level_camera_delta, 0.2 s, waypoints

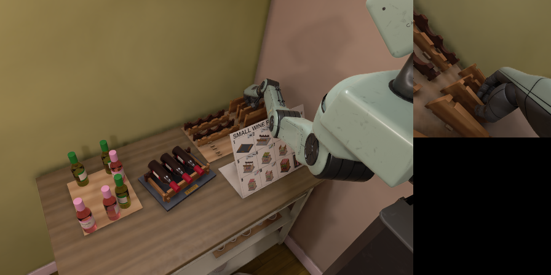R 306 907 1201, 26 94 23, -55 -6 83, 16, tips 20 40 148, 31 75 150, 8 75 149, -13 48 80. Base. Camera 1012, 4 70 72, 100 -6 0

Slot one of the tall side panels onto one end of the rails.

R500512500501499500488t501510498i499495499m500496499r500500495
